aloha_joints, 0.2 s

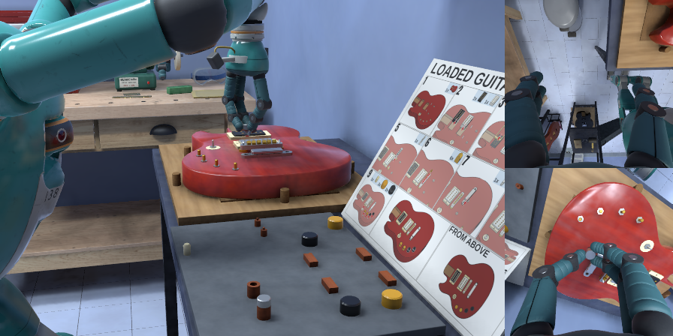R joints 129 46 -76 90 -73 96 129, 497 -25 982, 0 -2 -100, -57 82 -1, 5, tips 0 -12 145, 12 10 147, -12 9 147. L joints 112 121 -63 121 -63 102 -59, 341 417 1026, 0 0 -100, 0 -100 0, 126, tips 0 75 145, 12 -74 147, -12 -74 147. Torso joints 379. Base. Camera 366 -1059 1209, 13 95 -29, 99 -13 0
[1.959, 2.116, -1.093, 2.107, -1.094, 1.786, -1.033, 1.00, 0.000, 0.075, 0.145, 0.012, -0.074, 0.147, -0.012, -0.074, 0.147, 2.251, 0.794, -1.326, 1.574, -1.278, 1.676, 2.257, 0.04, 0.000, -0.012, 0.145, 0.012, 0.010, 0.147, -0.012, 0.009, 0.147, 0.379, 0.000, 0.000, 0.000]

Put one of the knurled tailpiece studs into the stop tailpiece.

[1.959, 2.116, -1.092, 2.107, -1.094, 1.786, -1.032, 1.00, 0.000, 0.075, 0.145, 0.012, -0.074, 0.147, -0.012, -0.074, 0.147, 2.250, 0.711, -1.348, 1.520, -1.304, 1.646, 2.338, 0.00, 0.000, -0.004, 0.142, 0.012, 0.004, 0.144, -0.012, 0.003, 0.144, 0.379, 0.000, 0.000, 0.000]
